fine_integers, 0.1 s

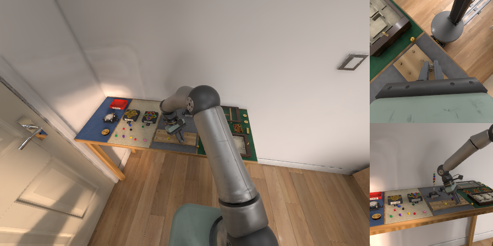R 479 251 37, -32 -39 -86, -78 63 1, 12. Camera 10 161 743, 65 10 -76, 15 -99 0
47918,25071,3696,11454,-23827,3042,1191

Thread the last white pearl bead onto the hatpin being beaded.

48330,25392,6993,12688,-23245,3499,893
